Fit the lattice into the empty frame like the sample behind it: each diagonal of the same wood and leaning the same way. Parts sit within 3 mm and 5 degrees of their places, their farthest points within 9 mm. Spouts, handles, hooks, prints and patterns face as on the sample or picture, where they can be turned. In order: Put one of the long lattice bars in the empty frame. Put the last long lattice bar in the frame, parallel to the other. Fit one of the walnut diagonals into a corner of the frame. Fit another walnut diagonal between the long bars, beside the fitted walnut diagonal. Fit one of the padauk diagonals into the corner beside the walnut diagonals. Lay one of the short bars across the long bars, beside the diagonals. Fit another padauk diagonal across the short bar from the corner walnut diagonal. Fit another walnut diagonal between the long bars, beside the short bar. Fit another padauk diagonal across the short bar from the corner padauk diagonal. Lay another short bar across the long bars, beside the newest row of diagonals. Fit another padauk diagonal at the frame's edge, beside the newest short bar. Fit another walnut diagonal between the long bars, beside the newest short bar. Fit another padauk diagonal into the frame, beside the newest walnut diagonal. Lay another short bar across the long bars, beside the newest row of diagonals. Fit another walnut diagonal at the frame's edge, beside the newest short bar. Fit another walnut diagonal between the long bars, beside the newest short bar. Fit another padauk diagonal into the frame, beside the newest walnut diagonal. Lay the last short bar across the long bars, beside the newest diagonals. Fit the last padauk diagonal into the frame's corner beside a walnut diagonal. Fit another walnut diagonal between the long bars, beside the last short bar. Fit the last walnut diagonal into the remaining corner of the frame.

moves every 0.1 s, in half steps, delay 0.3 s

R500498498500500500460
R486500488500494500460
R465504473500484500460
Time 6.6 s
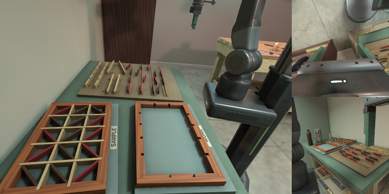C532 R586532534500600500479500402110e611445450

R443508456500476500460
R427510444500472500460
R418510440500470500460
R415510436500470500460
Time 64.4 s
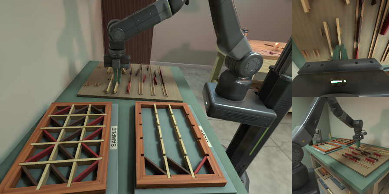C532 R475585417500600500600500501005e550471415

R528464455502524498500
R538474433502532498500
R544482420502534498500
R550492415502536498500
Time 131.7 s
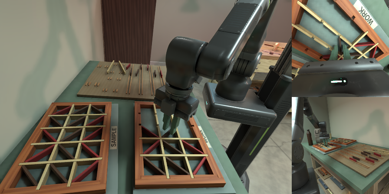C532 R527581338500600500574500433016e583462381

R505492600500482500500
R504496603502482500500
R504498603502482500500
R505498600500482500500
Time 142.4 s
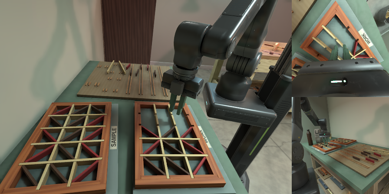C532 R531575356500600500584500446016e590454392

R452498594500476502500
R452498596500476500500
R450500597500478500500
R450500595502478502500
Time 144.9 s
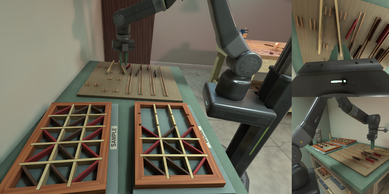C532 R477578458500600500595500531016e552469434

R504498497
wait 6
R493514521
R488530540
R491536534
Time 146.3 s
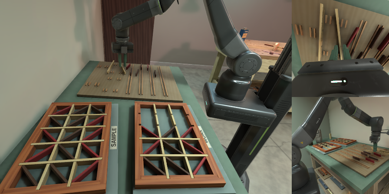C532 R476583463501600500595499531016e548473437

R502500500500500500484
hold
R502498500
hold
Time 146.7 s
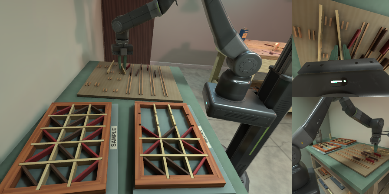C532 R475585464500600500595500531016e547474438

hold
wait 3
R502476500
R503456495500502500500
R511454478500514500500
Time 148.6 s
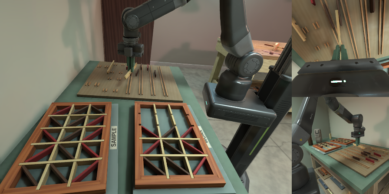C532 R491574426503600502596498473005e564460419

R536500416500536498500
R538498415502536498500
R540498415502538498500
R538498415502538500500
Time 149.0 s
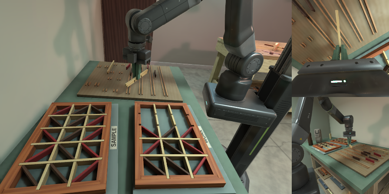C532 R499574407505600503585498447005e569458411

R538498415500536500500
R538498415500536498500
R538498415502538498500
R538500415502538498500
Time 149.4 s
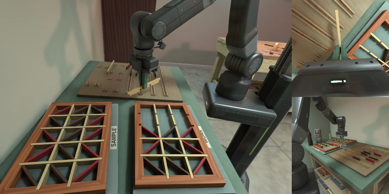C532 R507574388507600504566498425005e573458403

R538500415500538498500
R538500415500536498500
R536502418502536500500
R530508431502534500500
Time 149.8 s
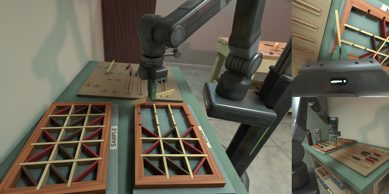C532 R515574368509600503542499409005e577458395

R524510446500530498500
R517508465498522498500
R511508480500512500500
R505504491
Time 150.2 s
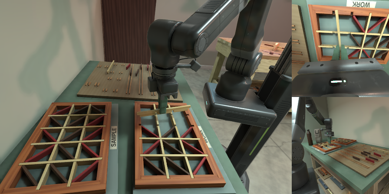C532 R522575350510600502516501401005e580460387

hold
hold
hold
hold
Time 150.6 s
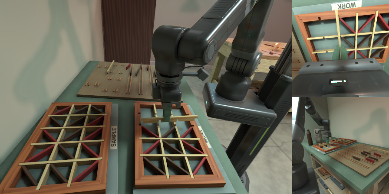C532 R525577345511599501505501400005e580462384

hold
R501498504
hold
hold
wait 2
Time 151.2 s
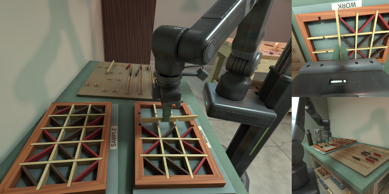C532 R525577345510599501506500400005e580461384

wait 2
R502510502
R502518500
R502516500
R500510500
R500508500
R500510502
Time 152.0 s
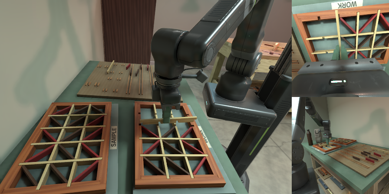C532 R525579345511599501506500400005e579462383

R498510502
R496508503
R496510501499500504500
R498510502499500508500
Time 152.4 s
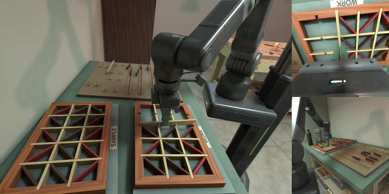C532 R524581344510599501506500400005e578463382

R500512502499500508500
R502514502499500508500
R502518502500500510500
R502518502499500508500
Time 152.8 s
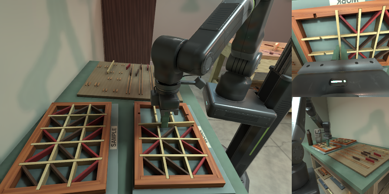C532 R524583344507600501506500400005e578463382

R504516501499500504500
R502514502500500500500
hold
hold
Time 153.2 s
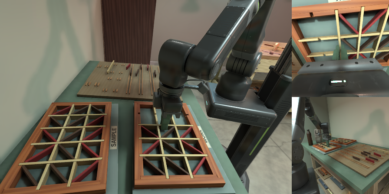C532 R524585344500600500506500400005e580463382

R502506502
R500500502500500500511
hold
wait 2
R502494502
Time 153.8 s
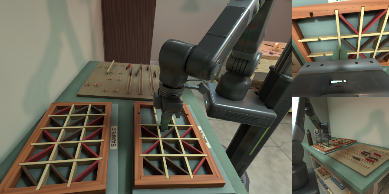C532 R524585344500600500506500400009e580463382

R502476502
R501458506500498500500
R502456526500488500500
R502466550500476500500
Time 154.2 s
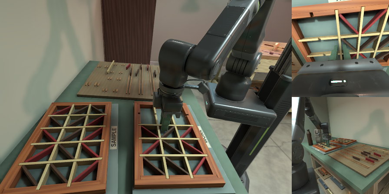C532 R524585344500600500506500400016e580463382

R499478575500470500500
R500486589500466500500
R500492595500464500500
R501496597500464500500
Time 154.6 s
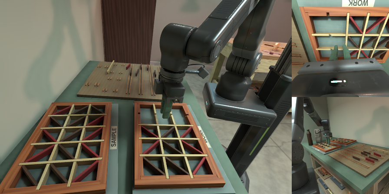C532 R524576352500600500518500402016e584458388

R500498595500464500500
R500500595502464500500
R501500597502464500500
R501498597500464500500
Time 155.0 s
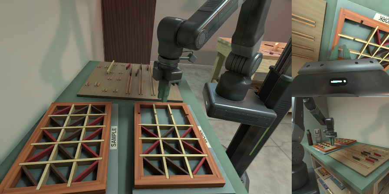C532 R523575373500600499544499410016e585453399

R500498595500464502500
R500500595502464502500
R500498595502464500500
R500498595502464500500
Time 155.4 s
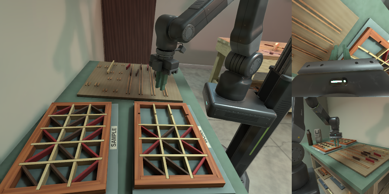C532 R523575394500600499567499426016e586451408

R500500595500464500500
R500500595500464500500
R500500595502464502500
R500500595502464502500
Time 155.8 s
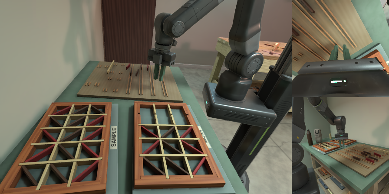C532 R523575415500600500585500447016e587449416

R500500595502464500500
R500502591502464500500
R500506577500466500500
R499508561500470500500
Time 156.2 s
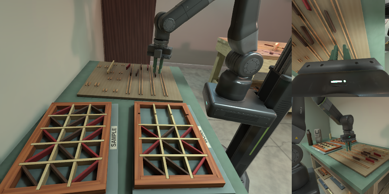C532 R523575436500600500596500472016e586449424

R500508540502480500500
R502506524502490500500
R502504510
hold
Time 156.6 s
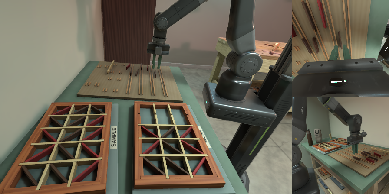C532 R522577452500600499600500496016e583450431

hold
hold
R502498500
hold
R502498498
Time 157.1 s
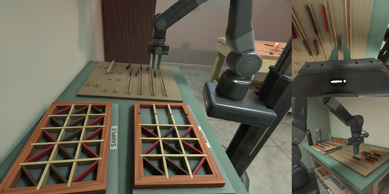C532 R522578454500600500600500498016e581451432

hold
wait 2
R504516497500496502500
R504530497500494502500
R504534497
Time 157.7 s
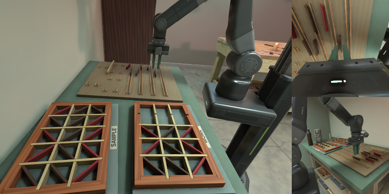C532 R523577453500600500600500498016e581451432

R502528498
R502516500
hold
R502500500
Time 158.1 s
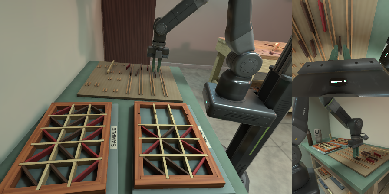C532 R523583453500600500600500501016e578452432

R502498500500500500484
hold
hold
hold
hold
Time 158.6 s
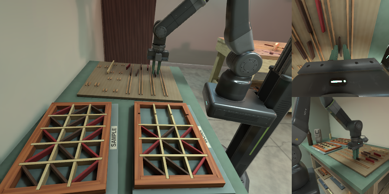C532 R523585453500600500600500501016e576453432

hold
R502496500
R502478500
R501458496500498500500
R500454472500492500500
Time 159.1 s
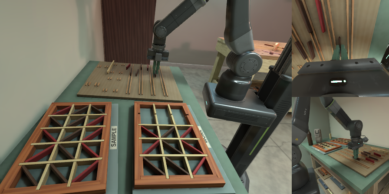C532 R523585453500600500600500501005e576453432

R495462442500486500500
R491474416500482500500
R489484401500480500500
R490492392498478500500
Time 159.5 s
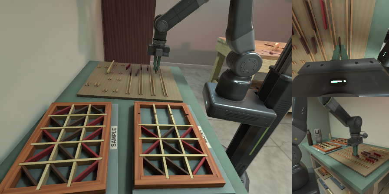C532 R523578450500600500600500503005e582450431

R489498390498478500500
R490500392498478500500
R490500392498478500500
R490500392500480500500
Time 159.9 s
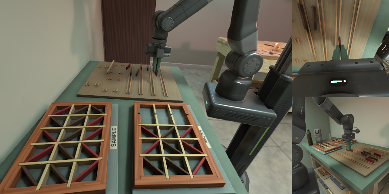C532 R520574430500600501598500519005e585449423

R490500392500480500500
R487498391498478500500
R488500393498478500500
R490500392498478500500
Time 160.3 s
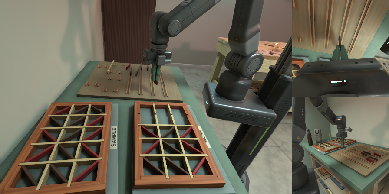C532 R518574406500600501594500534005e584451413

R490500392498478500500
R490502394498478500500
R488504399498480500500
R491506412500482500500
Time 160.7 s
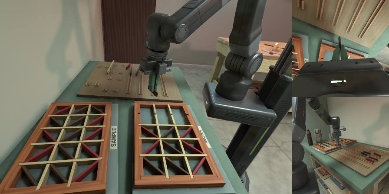C532 R515574381500600501587500550005e581454403

R494510432500482500500
R497510456498488500500
R498508474498494500500
R500504490
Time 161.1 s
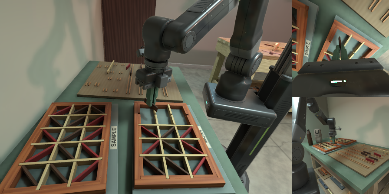C532 R512575359500600501578500563005e578459391

hold
hold
hold
hold
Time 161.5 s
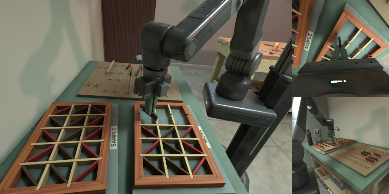C532 R512577352500600500574500567005e576462387

hold
R501498504
hold
hold
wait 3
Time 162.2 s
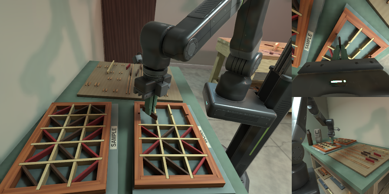C532 R512577352500600500574500567005e576462387

hold
R500518502
R498536500
R500538500
R504528497
R506514497500496500500
R503504495500492500500
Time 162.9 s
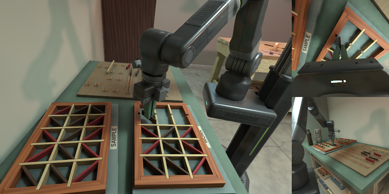C532 R511582352500600500574500567005e574464386

R499502496500486500500
R499502496500482500500
R500504498498488500500
R500506500
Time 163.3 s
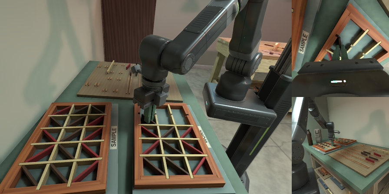C532 R511585351500600500571500570005e573465384

hold
hold
R502504502
R502500502500500500511
hold
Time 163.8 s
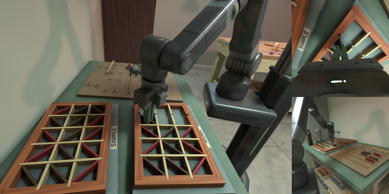C532 R511585351500600500566500575005e573465384

hold
hold
hold
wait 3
R502494502
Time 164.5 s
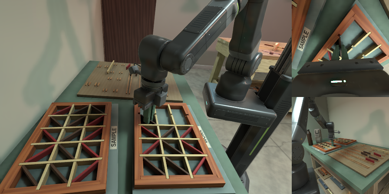C532 R511585351500600500566500575015e573465384

R502476502
R501458506500502500500
R496458529500510500500
R493466558500520500500
R491478586500526500500
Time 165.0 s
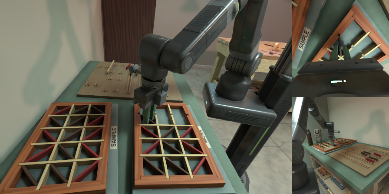C532 R511582351500600500566500575016e575464386

R489486603500528500500
R486492609500528500500
R486496609500528500500
R486498609500530500500
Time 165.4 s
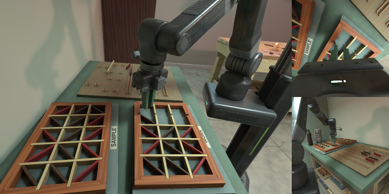C532 R510576362500600500575500566016e576460393

R486500609502530500500
R486498609502528500500
R489498611500528500500
R489498611500530502500
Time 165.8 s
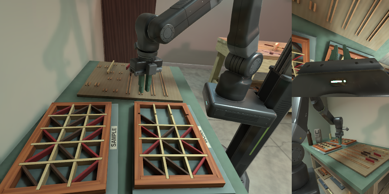C532 R506575386500600499588500547016e575457404

R486498609502530502500
R486500607502528500500
R486500609500528500500
R488500609500528500500
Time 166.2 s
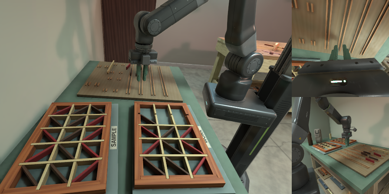C532 R503575410500600499596500527016e573456414

R488502605502528500500
R490506591502528500500
R493508570502524500500
R497508545500516502500
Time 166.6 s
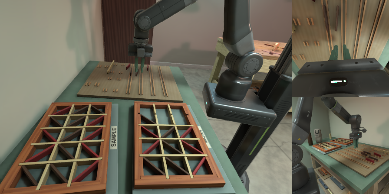C532 R500575435500600499600500505016e570456424

R498506527500508502500
R500502512
hold
R502498500
